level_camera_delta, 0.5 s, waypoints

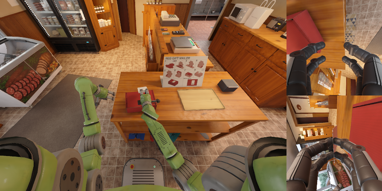R 3 544 459, -13 33 94, 5 94 -33, 0, tips 18 -8 146, 18 3 146, -18 5 145, -18 -7 146. L -260 588 450, 21 90 37, -97 15 17, 40, tips 19 28 147, 18 -28 147, -18 -28 147, -18 27 147. Base. Head 0 52. Camera 1605, 0 78 62, 100 0 0

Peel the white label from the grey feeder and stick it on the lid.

R495558500490500498500t500512494i500486493m500490495r500515493 L604486542464485477499t500500500i500500500m500500500r500500500
